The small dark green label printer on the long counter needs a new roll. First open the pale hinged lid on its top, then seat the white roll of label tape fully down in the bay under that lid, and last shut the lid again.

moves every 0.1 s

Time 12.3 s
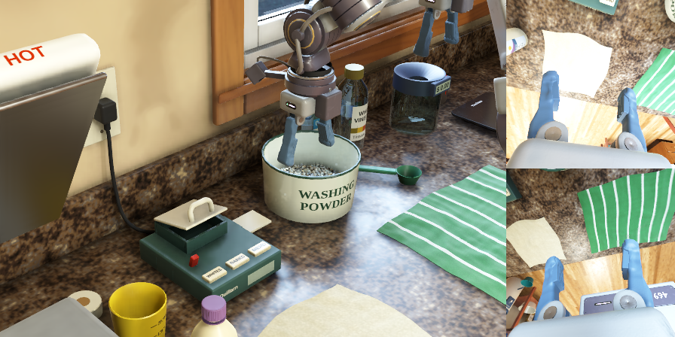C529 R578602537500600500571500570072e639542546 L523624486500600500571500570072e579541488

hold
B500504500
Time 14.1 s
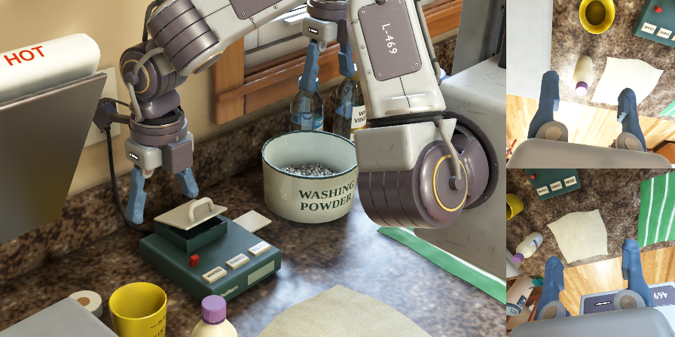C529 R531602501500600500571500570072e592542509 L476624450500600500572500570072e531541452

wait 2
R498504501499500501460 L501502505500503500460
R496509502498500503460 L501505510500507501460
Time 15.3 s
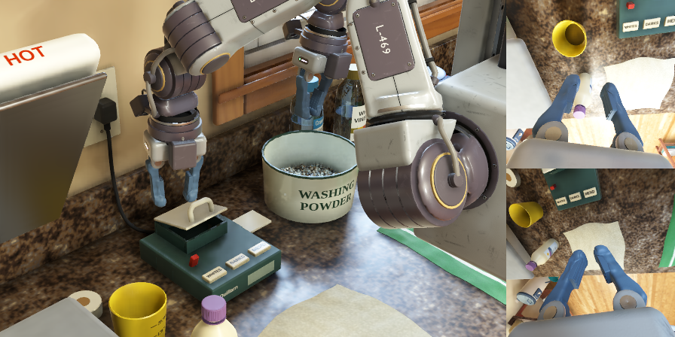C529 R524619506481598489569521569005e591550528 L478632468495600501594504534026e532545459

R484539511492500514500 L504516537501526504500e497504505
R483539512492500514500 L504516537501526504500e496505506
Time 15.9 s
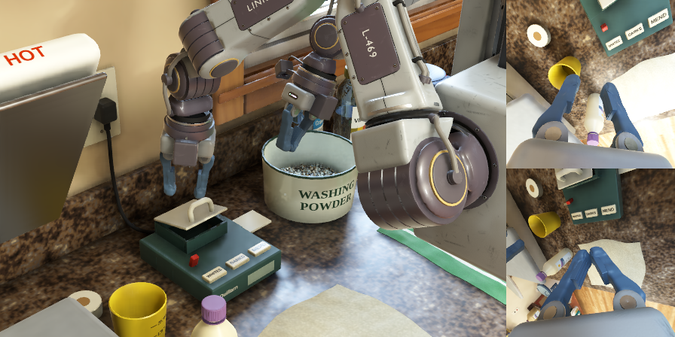C529 R516635511463590478563542565000e589563542 L479638483491600504600509498026e530547462

R484538513492501514500 L504516537500526504500e492509508
R484538513492501514500 L504515537501526504500e491510508
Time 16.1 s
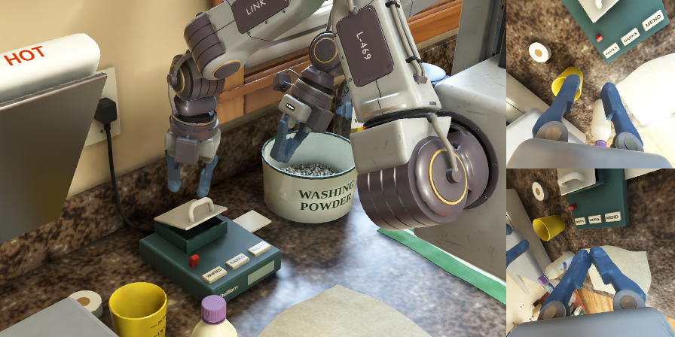C529 R513642513455585474559551563000e589568546 L480641490490599505597511481026e529549463

R484539513492500514500 L504516537501525504500e491512509
R484539513493500514500 L505516537501525503500e491513510
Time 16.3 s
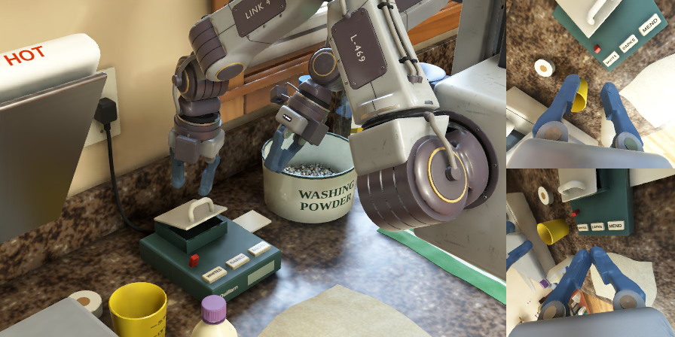C529 R511648515449581470555557560000e589574550 L481644496489599507594513467026e527550464

R485537512493500514500 L505516537500525503500e490514510
R486535512493500513500 L504516537500525503500e490515510
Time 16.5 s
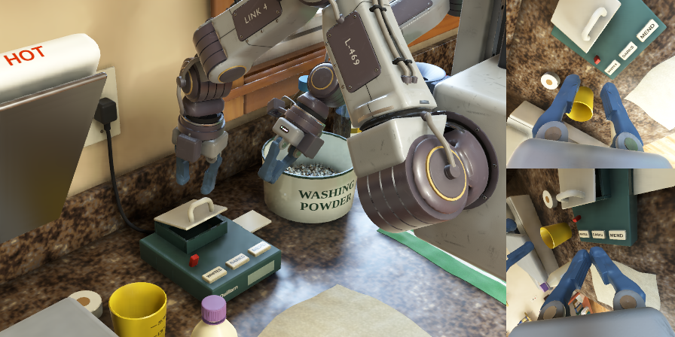C529 R509654516443576467551563558000e589581552 L482646501488599508588514455026e526553466

R488530510494500512500 L504515535500524503500e490515510
R490526509495500510500 L504513532501522503500e490514509
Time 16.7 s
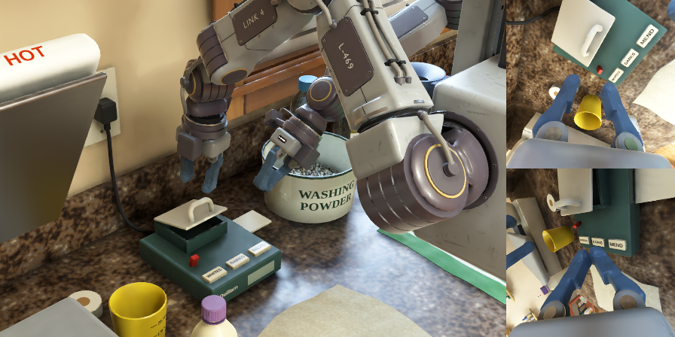C529 R507659518439571465547568556000e589587554 L482649507488599510582515444026e524555468

R492520507496500508500 L503511526501519503500e492512507
R494515506497500506500 L502509520501515502500e494510505
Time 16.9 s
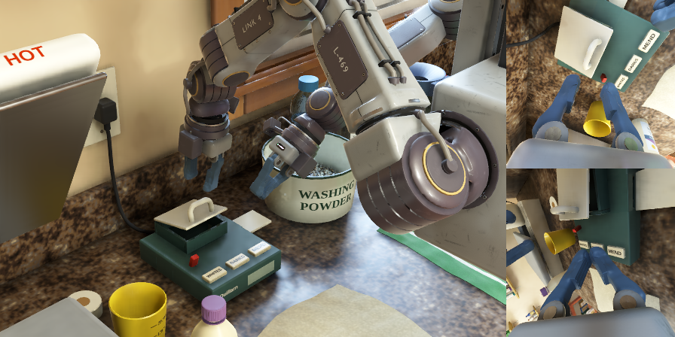C529 R505661519436568463544571555000e589591555 L483650510488599511576516437026e523557469

R496510504 L502506513e496507503
L501503507500505501500e498503501
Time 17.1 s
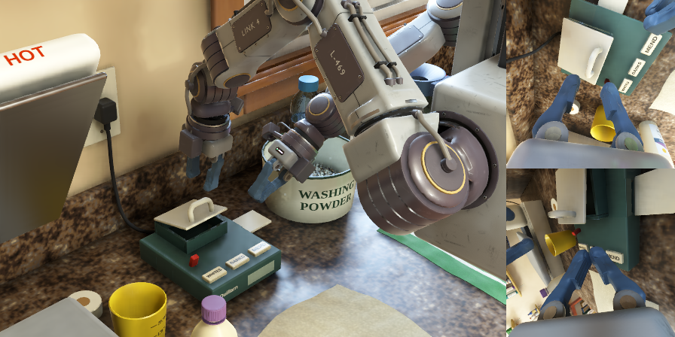C529 R504664520434565462542574553000e589594555 L483652514488598513570518431026e522559470

hold
hold
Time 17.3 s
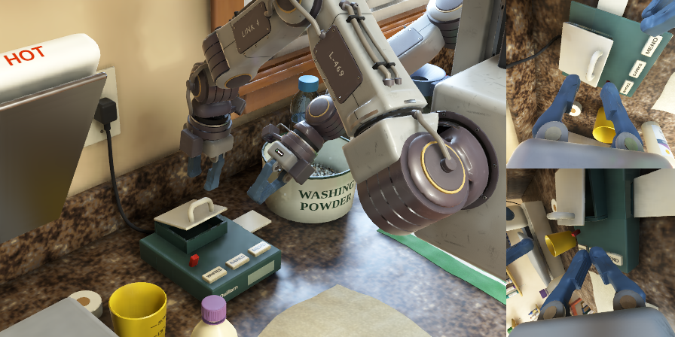C529 R504665520434564462541574553000e589595555 L483652515487598513569518430026e522559470

hold
hold
R495504495 L499504501
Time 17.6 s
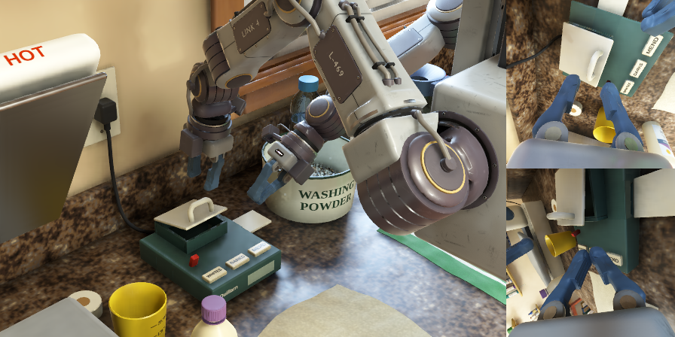C529 R504665520433564462541574553000e589595555 L483652515487598513569518430026e522559470

R489510489 L499509501
R480518480 L497517502e489511502
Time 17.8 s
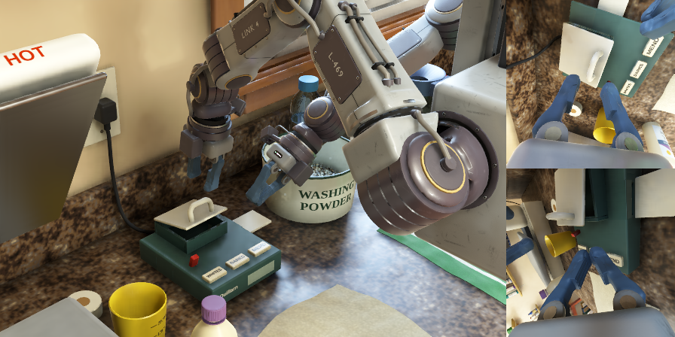C529 R503666519434564462541574553000e588595554 L483653515487598513569518430026e521560470

R475523474 L496522502
R473525473 L496524502
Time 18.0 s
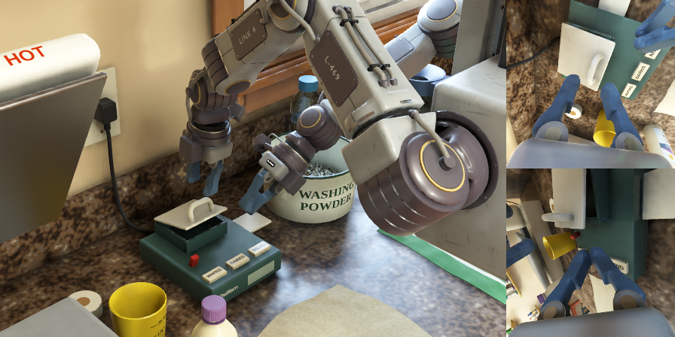C529 R500669516434564462541574553000e584598551 L483656515487598513569518430026e520562470

R476524475 L496523502
R481523480 L498520502
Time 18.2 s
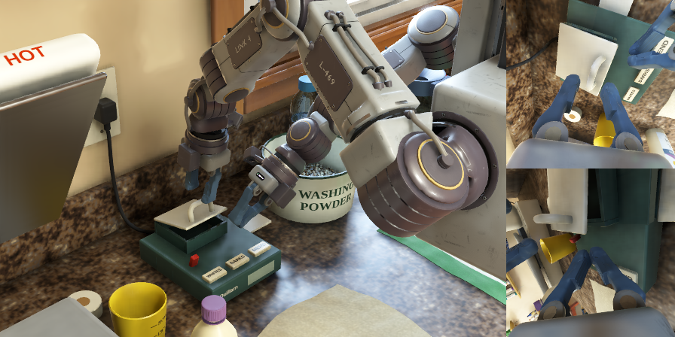C529 R496672513434564462541574553000e580602547 L482659515487598512569518430026e518564471

R487521486 L498517502
R491520490 L498514502
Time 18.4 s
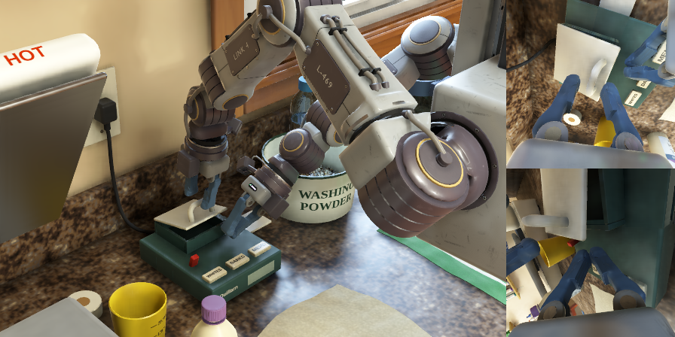C529 R493676509434564462541574553000e578605544 L482663516487598513569518430026e517566472

R495517494 L498511501
R497513496 L499508501
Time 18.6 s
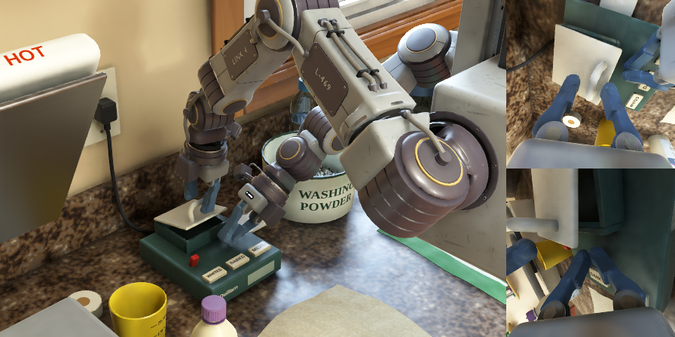C529 R492679508434564462541574553000e576608542 L482665516487598512569518430026e517568473

hold
hold
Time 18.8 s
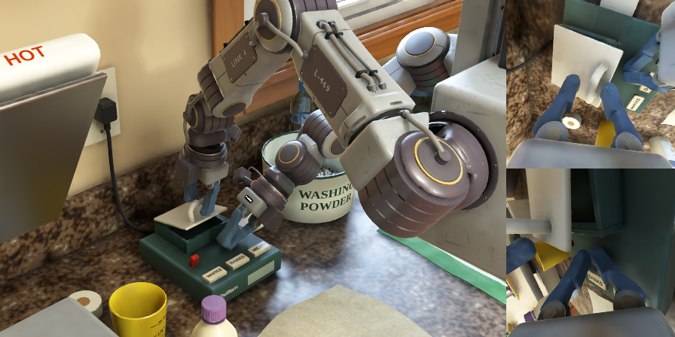C529 R492680508433564462541574553000e576609542 L481665516487598513569518430026e516568473

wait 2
L500500499500500500474
hold
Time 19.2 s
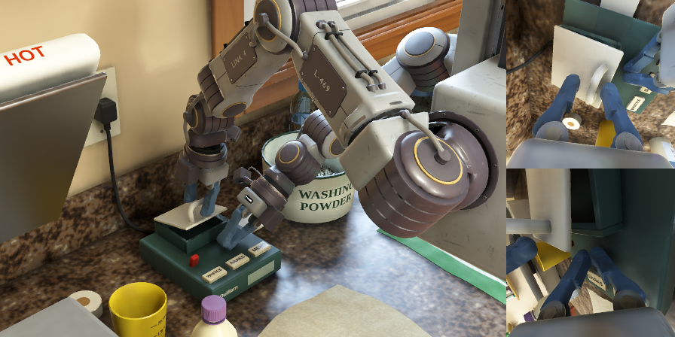C529 R492680508433564462541574553000e576609542 L481666516487598513569518430026e516569473

hold
hold
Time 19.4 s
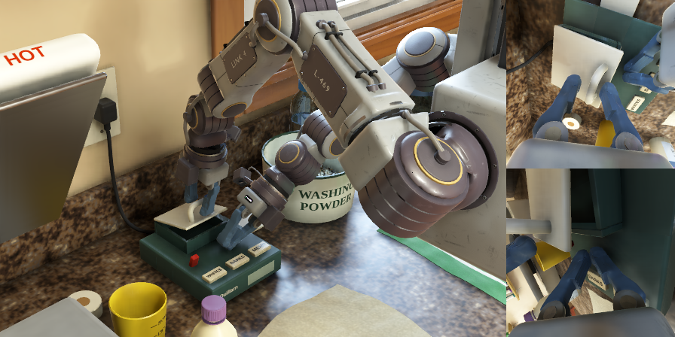C529 R492680508433564462541574553000e576609542 L481666516487598513569518430021e516569473

hold
hold
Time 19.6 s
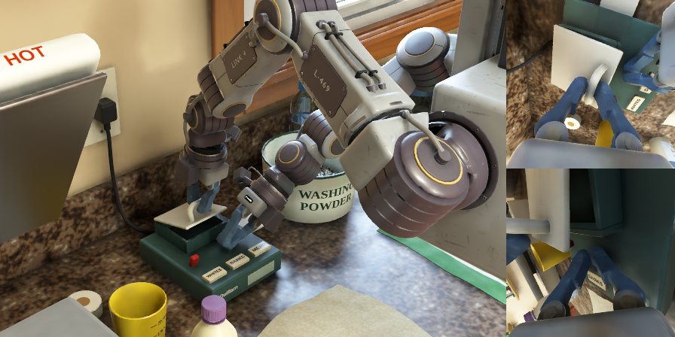C529 R492680508433564462541574553000e576609542 L481666516487598513569518430008e516569473

hold
hold
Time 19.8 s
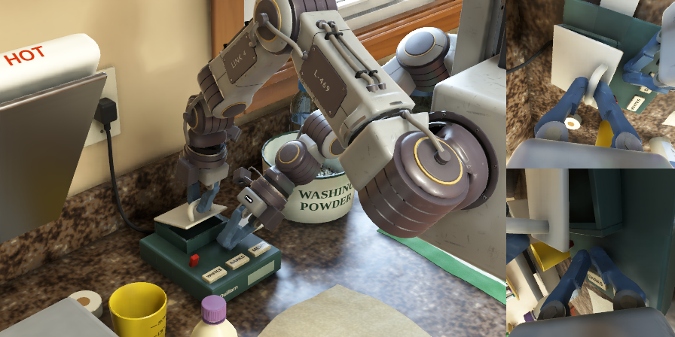C529 R492680508433564462541574553000e576609542 L481666516487598513569518430007e516569473

hold
hold
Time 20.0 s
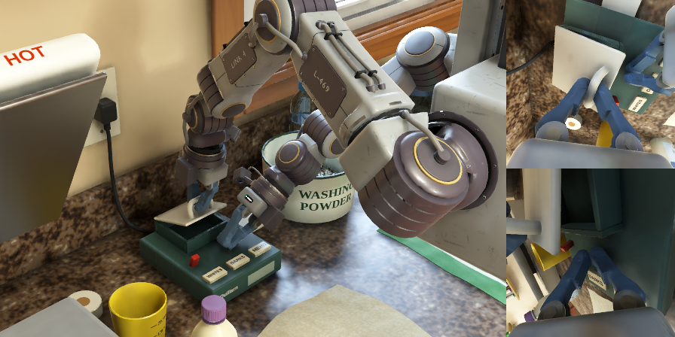C529 R492680508434564462541574553000e576608542 L481666517487598513568518429001e516569473

R499504500
hold
hold
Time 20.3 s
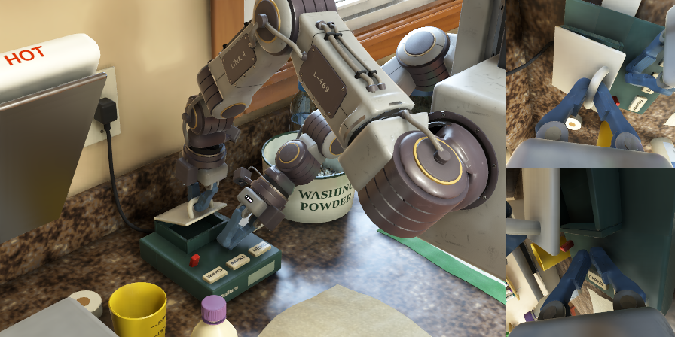C529 R492680508434564462541574553000e576608542 L481666516487598513568518429001e516569473

L498493503
L493488507500499499500
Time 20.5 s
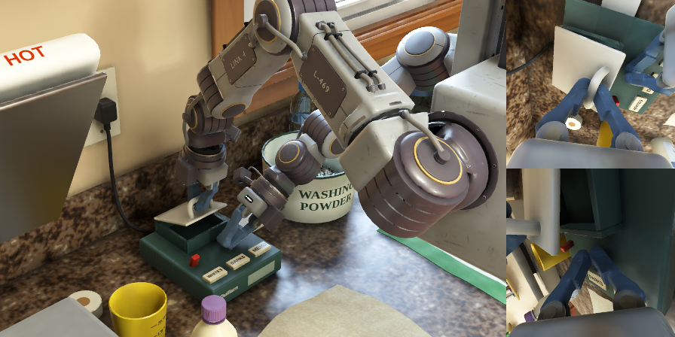C529 R492680508434564462541574553000e576608542 L481666517487598513568518429000e516569473

L487484513
L484483516
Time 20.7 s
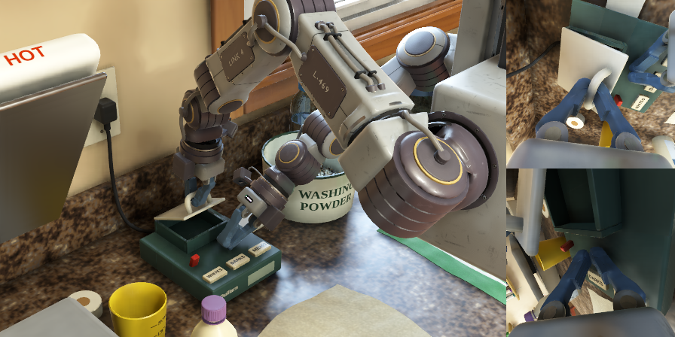C529 R492680508434564462541574553000e576608542 L479664518487598513568518429000e516569473

L483485517
L484487516
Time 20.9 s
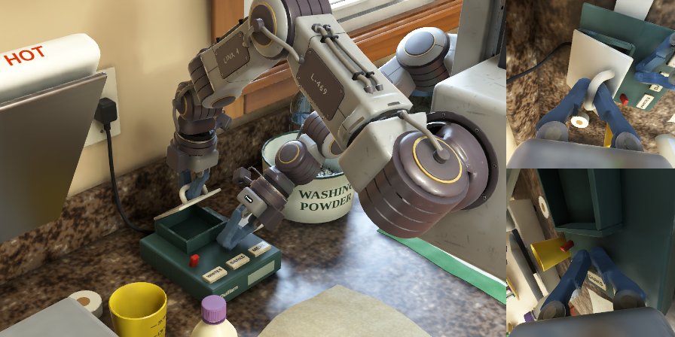C529 R492680508434564462541574553000e576609542 L477662521488598512568517429000e515570473

L488491512
hold
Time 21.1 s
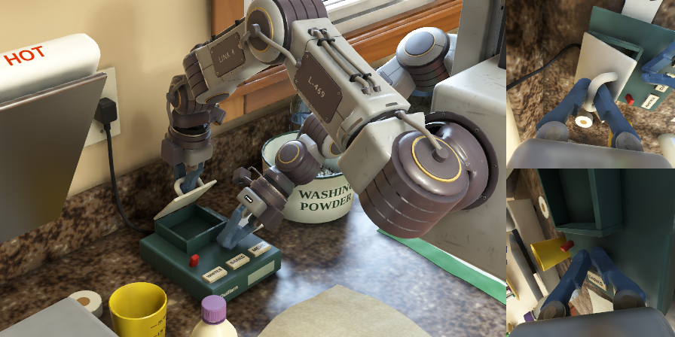C529 R492680508434564462541574553000e576609542 L474660523488598512568517429000e514572473

hold
hold
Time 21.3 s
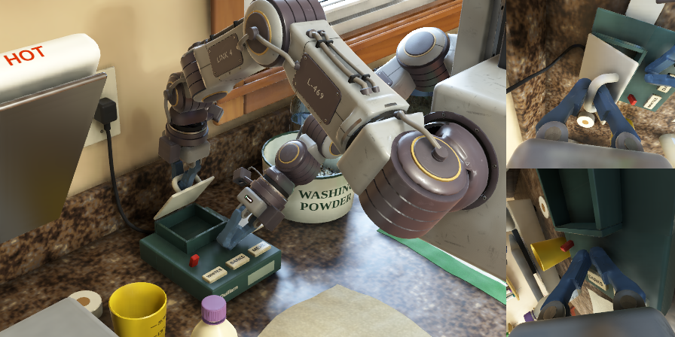C529 R492680508434564462541574553000e576609542 L474660524488598513569517429000e513573474

L500496500
hold
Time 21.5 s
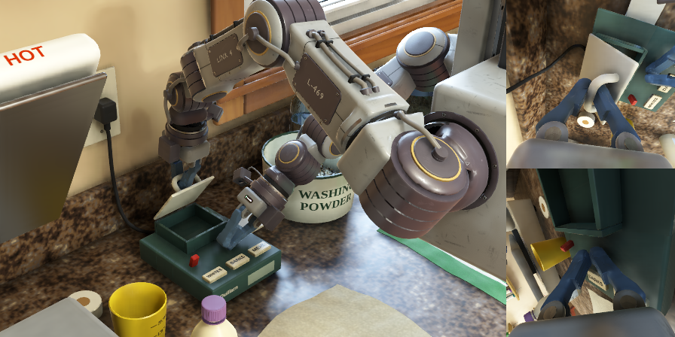C529 R492680508434564462541574553000e576609542 L474660524488598513569518429000e513573474

hold
hold
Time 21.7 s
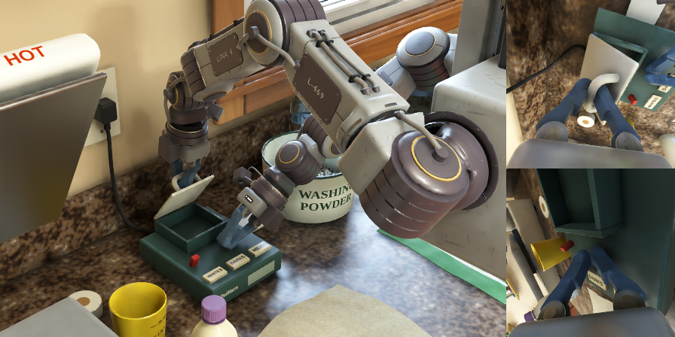C529 R492680508434564462541574553000e576608542 L474659524488598513569518429000e513572473

L500500500500499500512
R499503500 L499501500
R499502500
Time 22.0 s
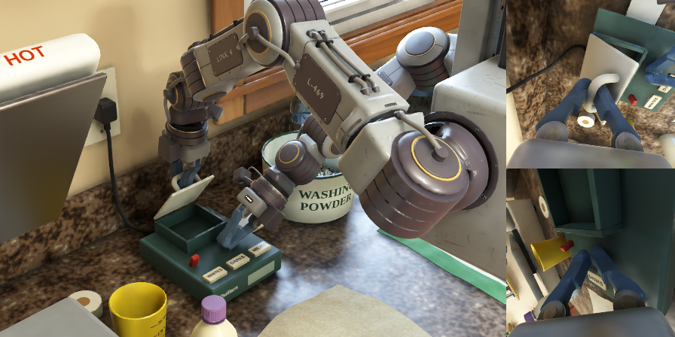C529 R492680508434564462541574553000e576609542 L474660524488598513569518429000e513573474

R499500500 L500499499
R499495500 L501494498
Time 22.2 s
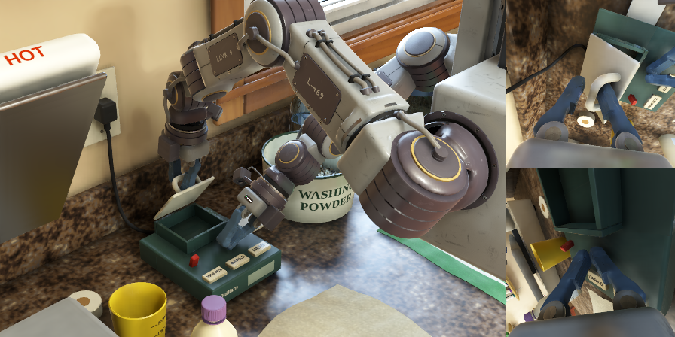C529 R492680508434564462541574553000e576608542 L474660524488598513569518430018e513573474

R500490500 L502486498
R500484500 L503478498
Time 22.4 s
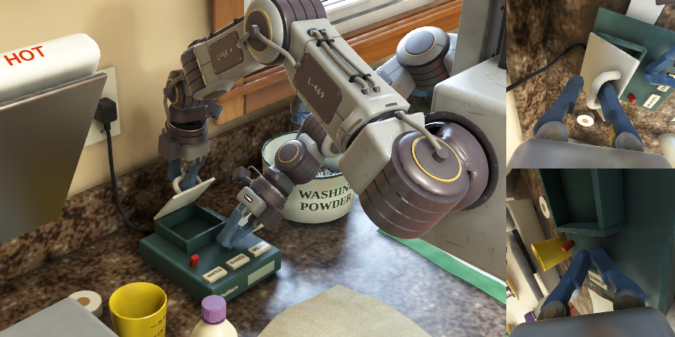C529 R491679507434564462541574553000e576608542 L474658524488598513569518430018e514571473

R500483500 L504475498
R500486500 L503481498
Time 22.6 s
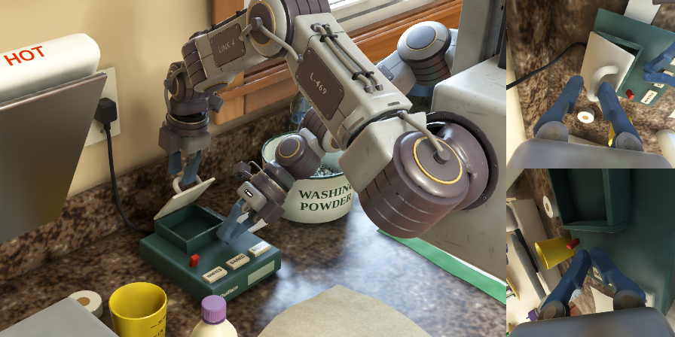C529 R491676508433564462541574553000e576606543 L474654523488598513569518430018e515569472

L502489498
L501495499
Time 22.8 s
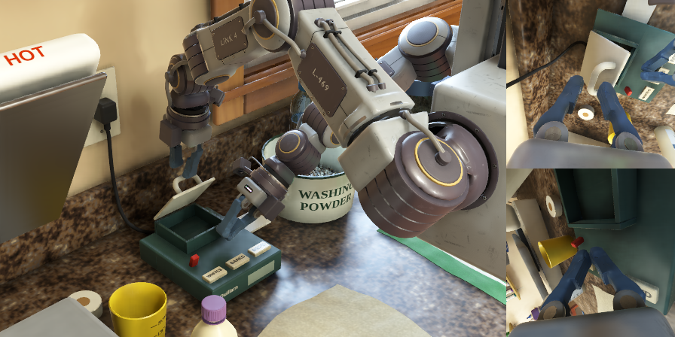C529 R491674508434564462541574553000e576604543 L475652523488598513569518430018e515567472

hold
hold
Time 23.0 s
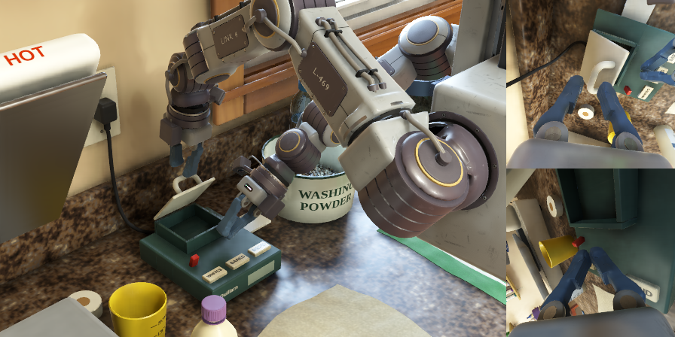C529 R491674508433564462541574553000e576604543 L475652523488598513569518430018e515567471

hold
R495496504503501501500 L499497498500499500540
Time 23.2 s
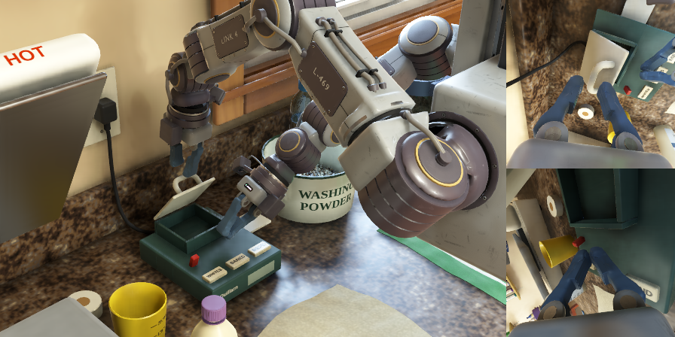C529 R491674508433564462541574553000e577604543 L475651523488598513569518430018e515566471

R489492509506503502500 L497493495499499499540
R481486516509505504500 L495488491499498499540
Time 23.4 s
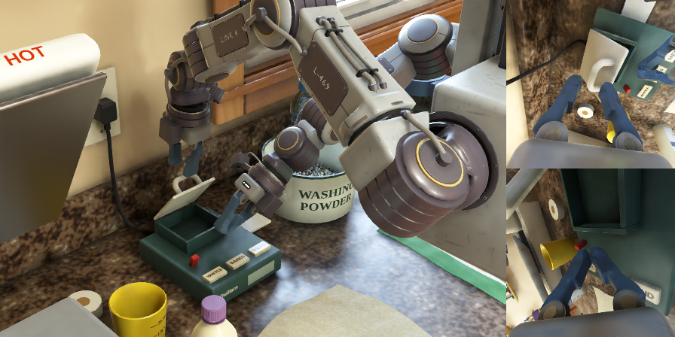C529 R490673509432565465541573555000e576603543 L474650522488599512570517430026e515566471

R476482521512506505500 L493483487499498498540
R475478522514507505500 L491479483500497498540
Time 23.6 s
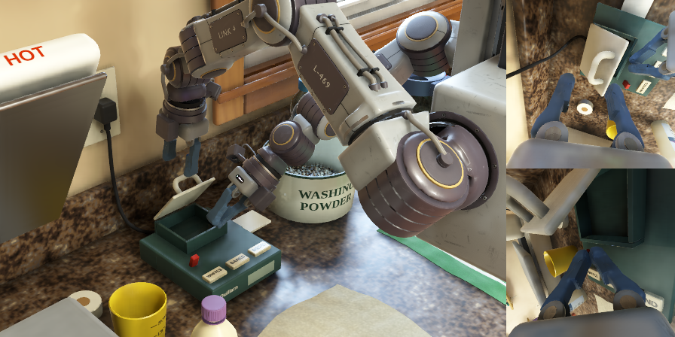C529 R486670512430565471541570558000e575602542 L473648520489599512571516431043e515564470

R476476522515507504500 L488476479500496497534
R478474521516507502500 L485477474499495497500
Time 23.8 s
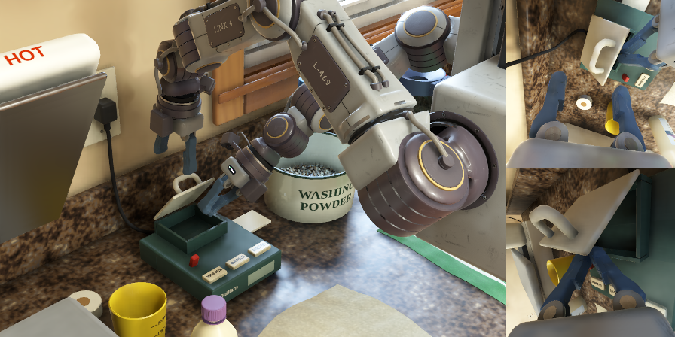C529 R483666516427565479542566562000e573599540 L472644517490599512572515433061e515562468

R479473521516507501500 L482480471499494497500
R478474522516507500500 L479488468499494496500
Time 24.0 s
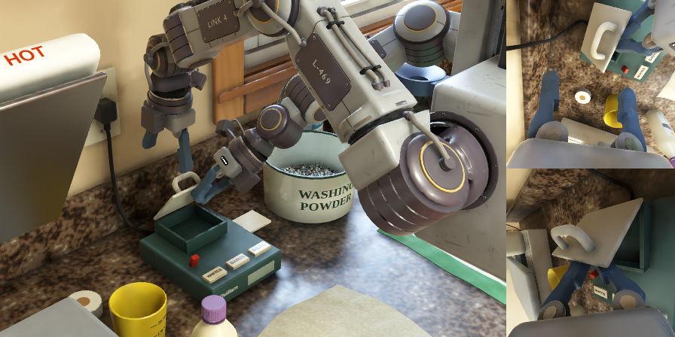C529 R479662519427567487544561566000e572596538 L469641513491599511575514435072e514559465

R477476523514506500500 L477496467499494496500
R476482523511505499500 L475506468499494496500
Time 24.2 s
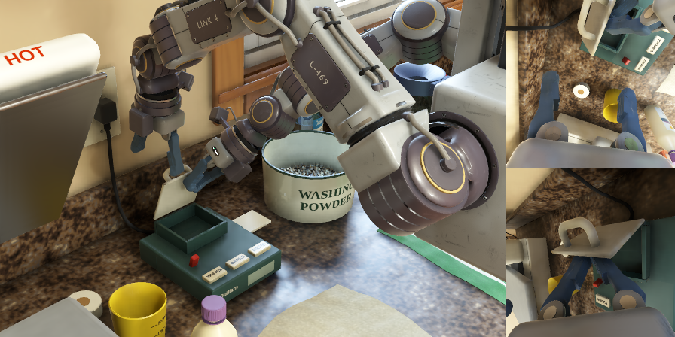C529 R477660522426567493546557568000e570594535 L466640509492599510576512437072e511558462

R476487523508504499500 L475514470499495497500
R479491521 L476522473499496498500
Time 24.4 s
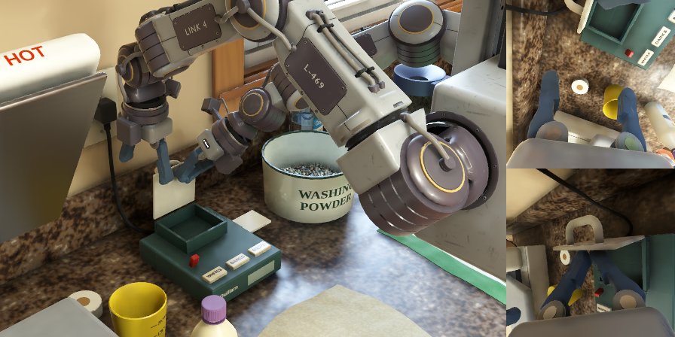C529 R472657526427568499548553570000e568594531 L461643503494599509579510439072e509559460

R483493518 L476527475499496498500
R494492513 L477529477
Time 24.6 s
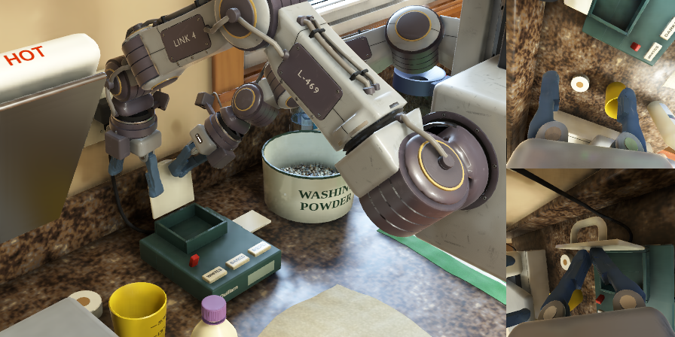C529 R470656528427568500549552570000e567595528 L458645500495599509580510440072e506561459

R507488507 L478531478499497498500
R524485503500500500500 L478531478499497498500
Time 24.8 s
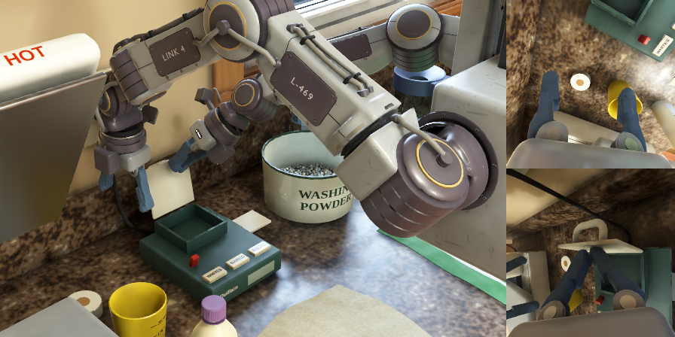C529 R471654530427568500549552570000e567595529 L454651496496600508581508442072e502565459

R539483502499500499500e526466538 L478531478500496498500
R552486502499499497500e534465543 L478531478500496498500
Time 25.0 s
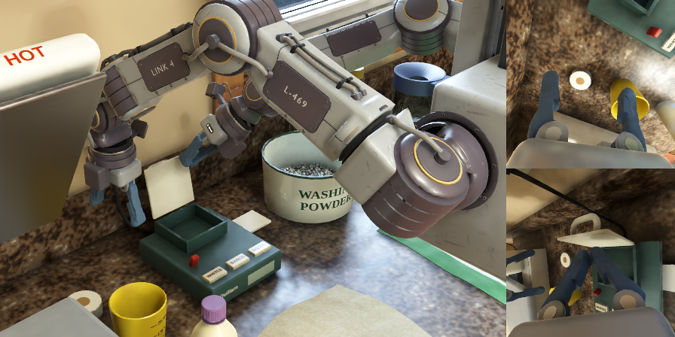C529 R477652530427569500549552570000e570589534 L451656493497600508582507443072e499568458

R561489501498499496500 L478531478500495498500
R567492500498498495500 L478530478499495498500
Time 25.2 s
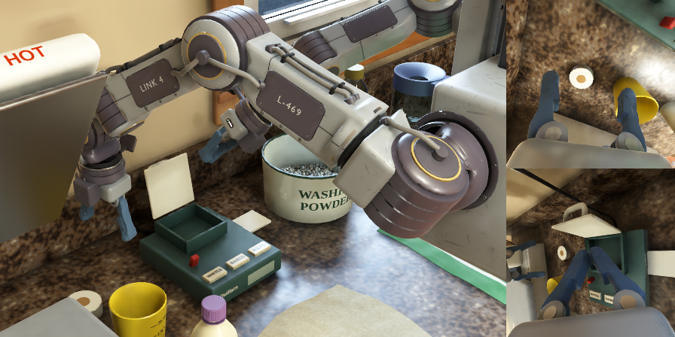C529 R486650531429570500550551570000e576584540 L447661490499600508584505445072e496572457

R570494500497498495500 L478530477499495498500
R571495501497498495500 L478528477499495498500
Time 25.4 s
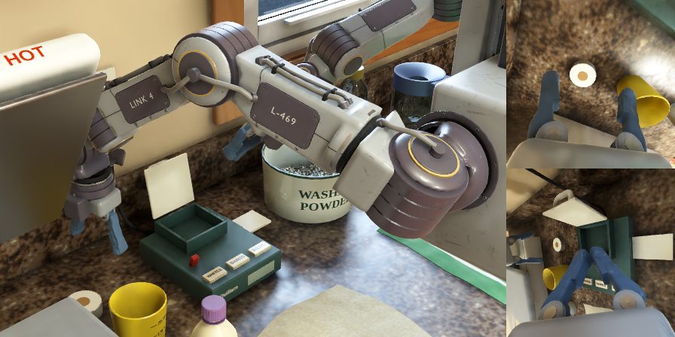C529 R496649531430572498550551570000e582580546 L444665486500600507585504448072e493577455

R570496501497499494500 L479526478499494497500
R567496501498499494500 L482523481499495497500
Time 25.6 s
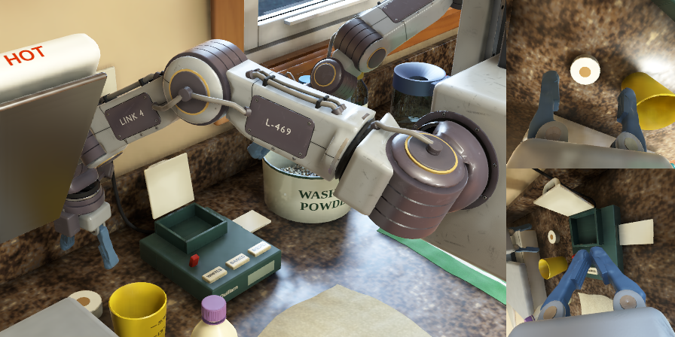C529 R507648531432573497551550569000e590576551 L441669483501600507587502450072e490582453

R562497500498499495500 L485519484500495498500
R550497500498499496500 L488515488500496499500
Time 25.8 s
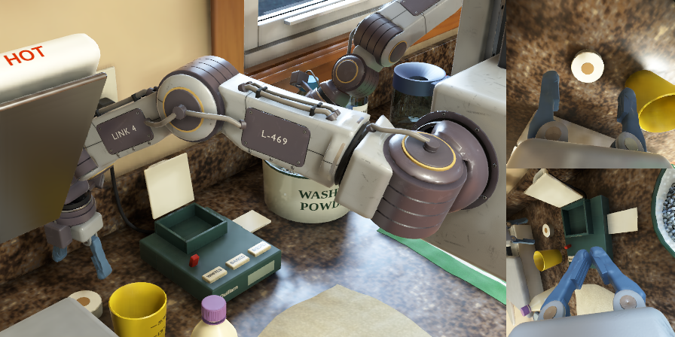C529 R514648531434575496552550569000e596573554 L439672481502600506588501452072e489586452

R538498500 L491511491500497499500
R523499500
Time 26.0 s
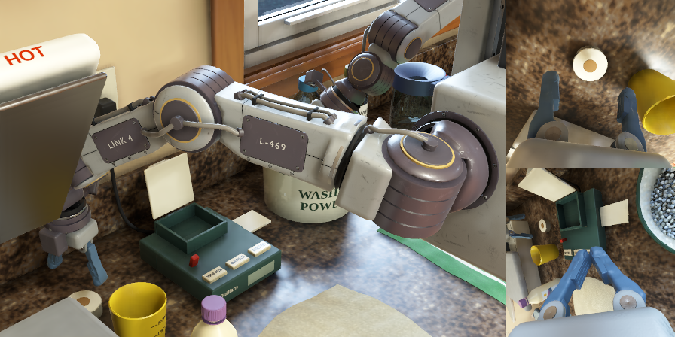C529 R522647531435576495553550569000e601572556 L437674479503600506589500454072e487589451

hold
L499501499
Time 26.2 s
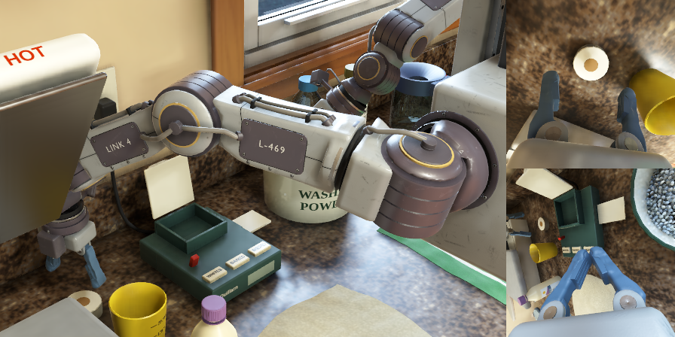C529 R523647531435576495553550569000e603571556 L437674479503600506589500454072e487590450

R502500500500500499500
hold
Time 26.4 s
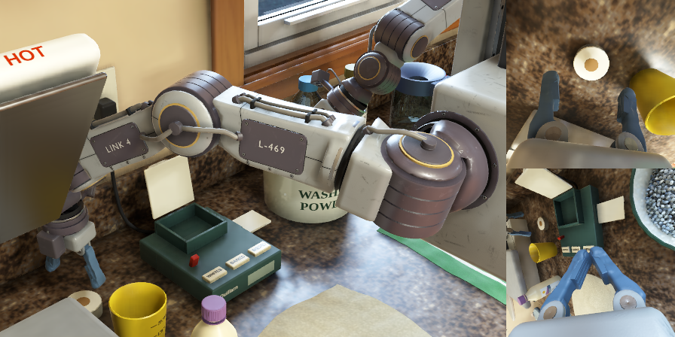C529 R524647531435576495553549569000e604571556 L437674479503600506589500454072e487591450

hold
L501510501
